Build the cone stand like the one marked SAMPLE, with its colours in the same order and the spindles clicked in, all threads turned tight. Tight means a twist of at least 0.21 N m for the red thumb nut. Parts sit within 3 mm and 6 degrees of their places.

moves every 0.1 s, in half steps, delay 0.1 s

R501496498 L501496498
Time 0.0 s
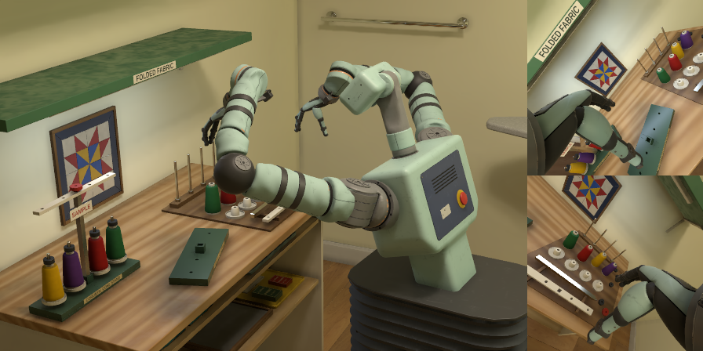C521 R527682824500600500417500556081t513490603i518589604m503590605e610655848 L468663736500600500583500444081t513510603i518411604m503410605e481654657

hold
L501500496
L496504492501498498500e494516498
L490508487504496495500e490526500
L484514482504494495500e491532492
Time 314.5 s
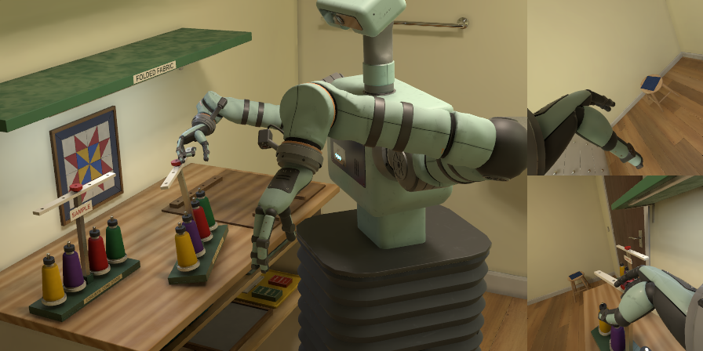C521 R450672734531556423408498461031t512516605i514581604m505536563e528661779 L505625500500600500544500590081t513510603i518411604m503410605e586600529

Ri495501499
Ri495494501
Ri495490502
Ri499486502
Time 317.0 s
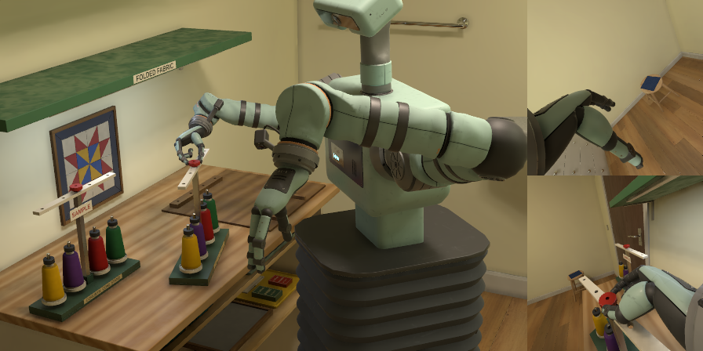C521 R448673734532556424408500461010t512525604i513558605m505536560e527661779 L504625500500600500544500590081t513510603i518411604m503410605e586600529

Rt505533484i506465482
Rt501512496i502487496m500500501
Rt500500499i500501500
Rt500499500i500502500
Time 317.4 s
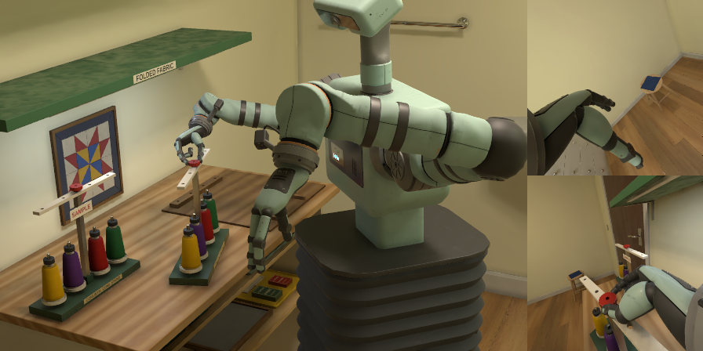C521 R448673734532556424408500461011t512524604i513558605m505536558e527661779 L504625500500600500544500590081t513510603i518411604m503410605e586600529

Rt500499500i500501500
Rt500499500i500501500
Rt500495500i500504500m500500501
Rt500493500i500505500m500500502
Rt501494500i500503500m500500503
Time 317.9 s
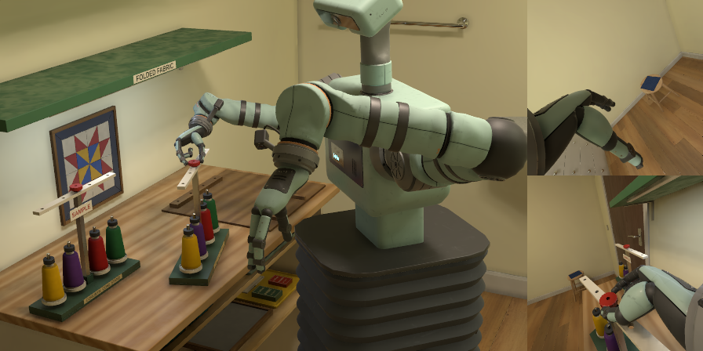C521 R448673734532556424408499461017t512520604i513562605m505536559e527661779 L504625500500600500544500590081t513510603i518411604m503410605e586600529

Rt501497500i500500501
R502498501500504500500i500498500
R503498500500514500500t500500501m500500501
R504498501500524500500
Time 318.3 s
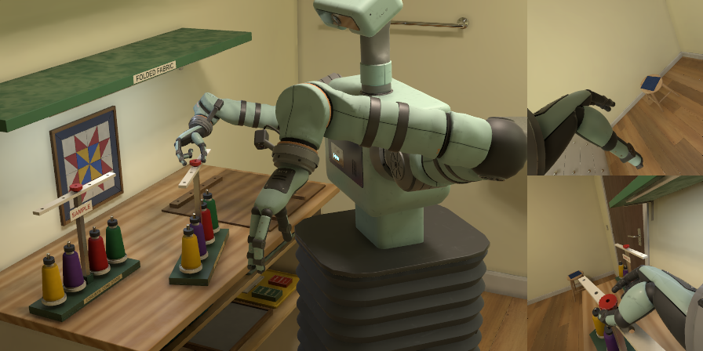C521 R448673734531556423407500462023t513515604i513564606m505536562e528661779 L504625500500600500544500590081t513510603i518411604m503410605e586600529

R504496501500518500500
R504496501
hold
R500498500
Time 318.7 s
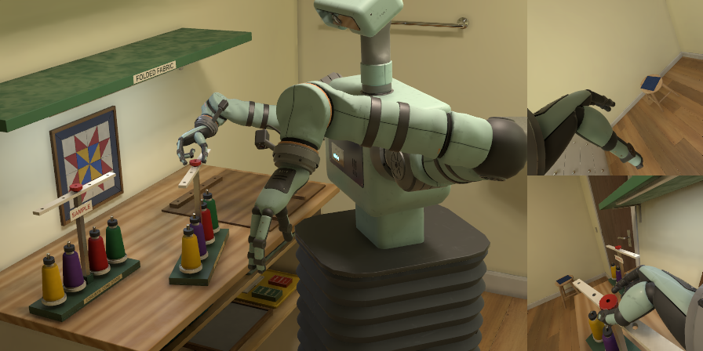C521 R449673734522556420404500473022t513515605i513563605m505536562e533663779 L504625500500600500544500590081t513510603i518411604m503410605e586600529

Rt500503500i500498500
R504498501t500509500i500492500
R507496501t500507500
Rt501513497i501488498m500500499
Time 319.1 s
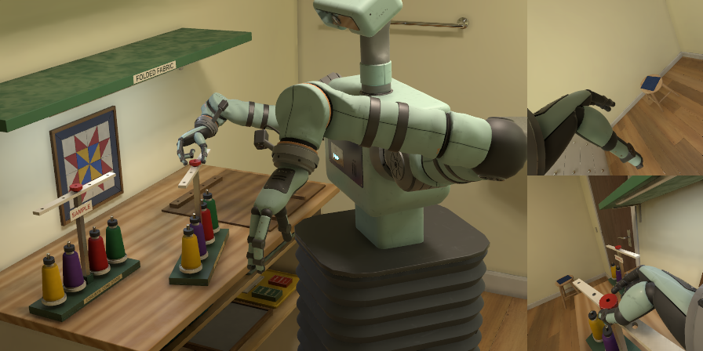C521 R449673734522556420404500473018t513518605i513561605m505536562e533663779 L504625500500600500544500590081t513510603i518411604m503410605e586600529

Rt503529488i504473488m500500497
R503498500t506543476i508460476
Rt507543474i507459473m500500497
Rt507543474i506458472m500500497
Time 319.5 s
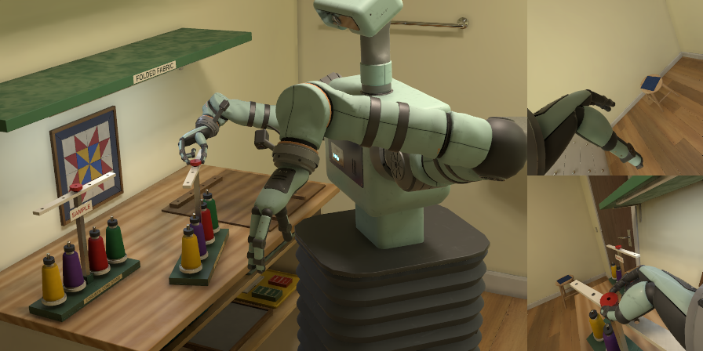C521 R449673734522556420404500473012t513523604i515557605m505536560e533663779 L504625500500600500544500590081t513510603i518411604m503410605e586600529

hold
Rm500500497
R502496501500502500500
R502496501500514500500
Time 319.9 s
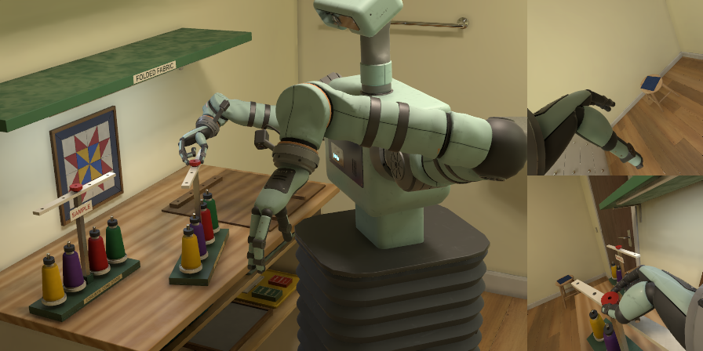C521 R449673734522556420404500473010t513525604i513559605m505537556e534663779 L504625500500600500544500590081t513510603i518411604m503410605e586600529

R504496501500528500500t507540475i509455471m500500498
R507496501500534500500
R507496501500534500500
R506498499500534500500t507539476m500501499
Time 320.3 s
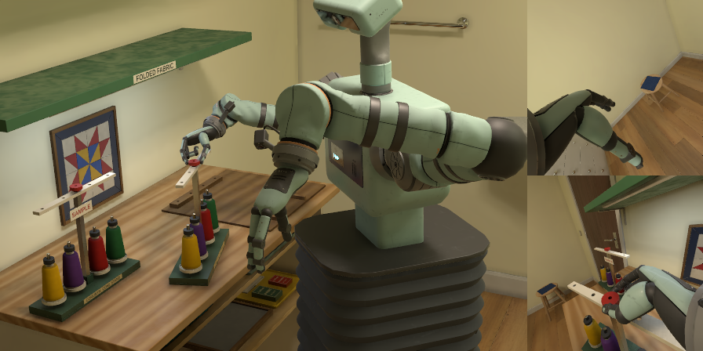C521 R449673734505556417400500494010t512525603i513560605m505537554e541664778 L504625500500600500544500590081t513510603i518411604m503410605e586600529

R504498501500534500500
R504498501500534500500e540506489
R503498500500532500500
R503498500500520500500
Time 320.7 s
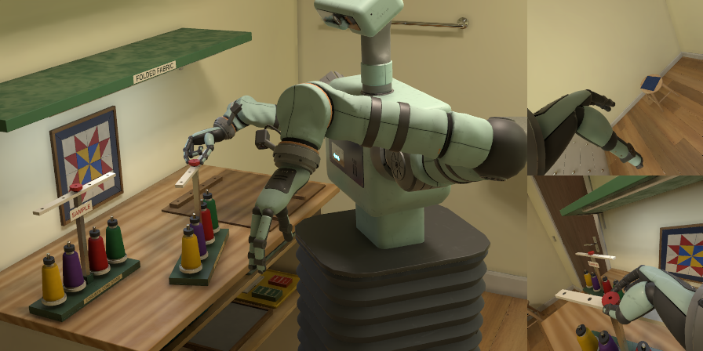C521 R450673734485556419402500519010t511526603i513560605m505537553e550665776 L504625500500600500544500590081t513510603i518411604m503410605e586600529

R502498501499508502500
R499498502
hold
R499498502500504500500
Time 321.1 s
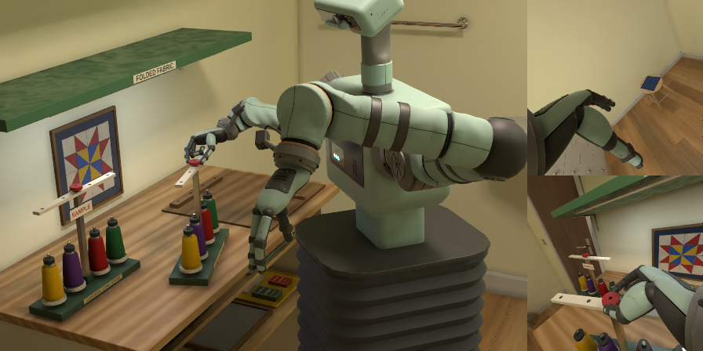C521 R450673734480556420403500524010t510526603i513560605m505537553e553665775 L504625500500600500544500590081t513510603i518411604m503410605e586600529

R500498500500516500500
R504498498500530500500
R505498497500536500500t510539477
R504498498502536501500
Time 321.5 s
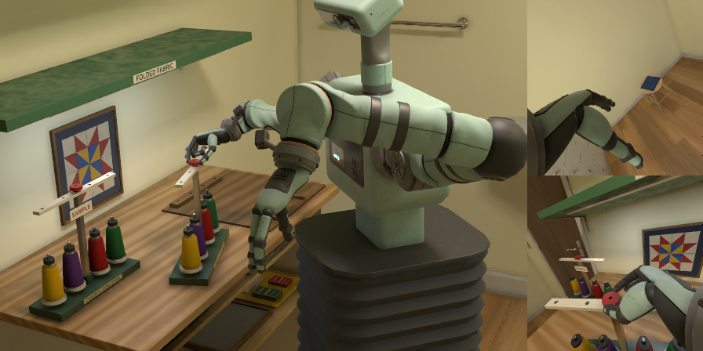C521 R450673734468556424408500538010t510526603i513560605m505538553e555666774 L504625500500600500544500590081t513510603i518411604m503410605e586600529

R500498500502524501500
hold
R497498503
hold
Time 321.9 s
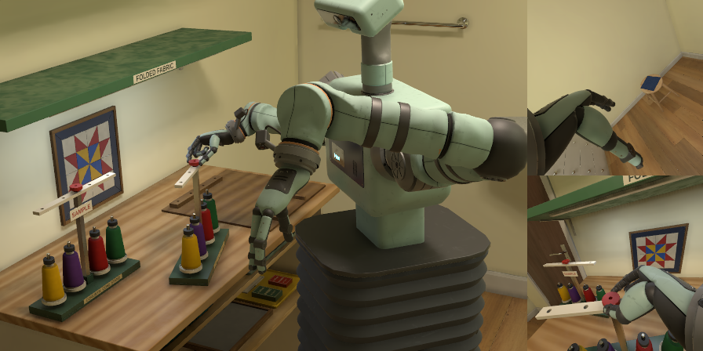C521 R450673733458556429414500550010t510526603i513560605m505538553e558670770 L504625500500600500544500590081t513510603i518411604m503410605e586600529

hold
Rt510534481i508459477
Rt504516495i502480494
Rt500499500i500501500
hold
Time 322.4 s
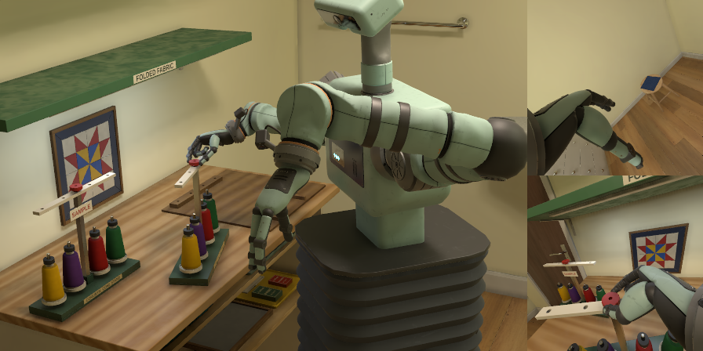C521 R450673734458556429414500550011t510525603i513559605m505538553e557670770 L504625500500600500544500590081t513510603i518411604m503410605e586600529

Rt501500500i500502500
Rt500499500i500502500
Rt500497500i500503500
Ri500503500
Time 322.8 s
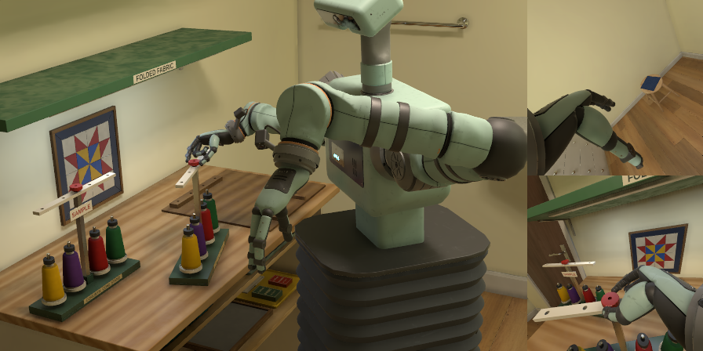C521 R450673734458556429414500551015t510522604i513563605m505538553e557670770 L504625500500600500544500590081t513510603i518411604m503410605e586600529

Ri500501500
Rt501498500i500499500m500500501
Rt502496501i500497500m500499504
Rm500500505
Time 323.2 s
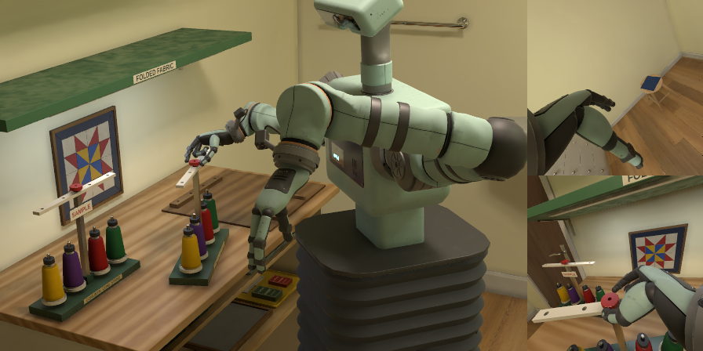C521 R450673734458557429414500551019t510520603i513565605m505538553e557670770 L504625500500600500544500590081t513510603i518411604m503410605e586600529

Rt502498501m500500505
Rt501498500i500501500m500500505
R500498500500488500500t501499500i500501500
R499498502500474500500m500500503
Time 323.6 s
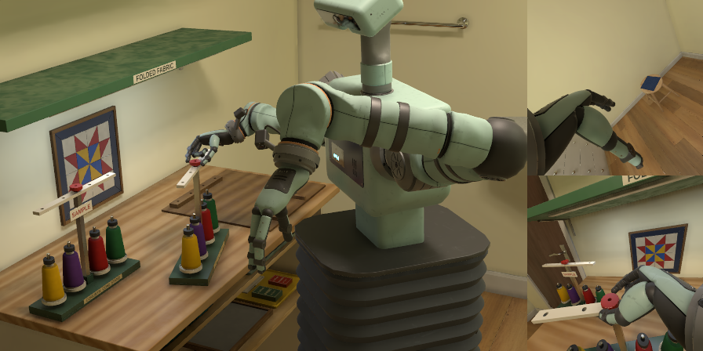C521 R450673734458556429414500551021t512516604i513563605m505537560e557670770 L504625500500600500544500590081t513510603i518411604m503410605e586600529

R497498503500468500500e485460532
R496498505500466500500
R495498503500466500500
R496498502500468500500
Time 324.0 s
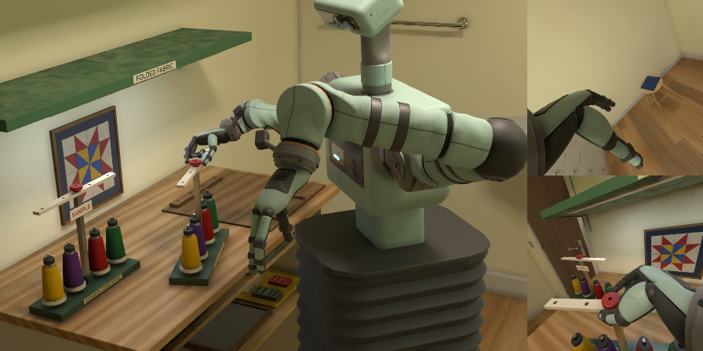C521 R450673734475557422405500530022t512516604i513563605m505537562e554663776 L504625500500600500544500590081t513510603i518411604m503410605e586600529

R496498502498468499500
R497496500497466500500
R497496500499466502500
R496496499500468500500
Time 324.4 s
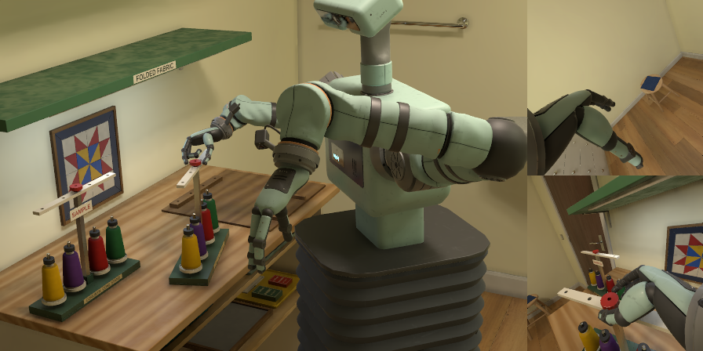C521 R450673734495556417400500505022t512516604i513563605m505537562e547661779 L504625500500600500544500590081t513510603i518411604m503410605e586600529

R497498500500478500500
hold
hold
hold
